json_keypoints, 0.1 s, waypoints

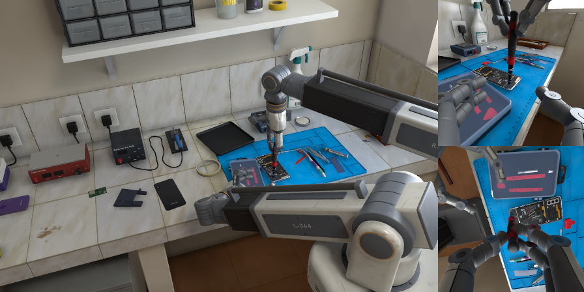R 572 175 143, 0 -1 -100, 99 -16 0, 6, tips 0 -13 145, 12 12 146, -12 9 146. L 530 244 66, 52 -83 -22, -85 -53 0, 69, tips 0 44 145, 12 -42 147, -12 -43 147. Camera -360 583 896, 79 -19 -59, -28 -96 -7
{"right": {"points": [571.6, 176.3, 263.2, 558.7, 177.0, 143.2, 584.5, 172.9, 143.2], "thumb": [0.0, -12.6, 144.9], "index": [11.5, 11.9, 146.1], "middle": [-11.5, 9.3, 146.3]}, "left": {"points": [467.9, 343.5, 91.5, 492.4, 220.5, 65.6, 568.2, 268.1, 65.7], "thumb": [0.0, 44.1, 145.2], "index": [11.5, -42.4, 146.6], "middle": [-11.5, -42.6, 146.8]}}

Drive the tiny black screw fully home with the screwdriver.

{"right": {"points": [568.3, 178.8, 261.9, 560.9, 183.9, 141.8, 576.3, 171.2, 142.0], "thumb": [0.0, -4.9, 142.0], "index": [11.5, 4.0, 143.2], "middle": [-11.5, 4.2, 144.0]}, "left": {"points": [468.4, 343.2, 90.2, 492.8, 220.0, 65.1, 568.8, 267.7, 65.2], "thumb": [0.0, 44.3, 145.2], "index": [11.5, -42.8, 146.6], "middle": [-11.5, -42.5, 146.7]}}
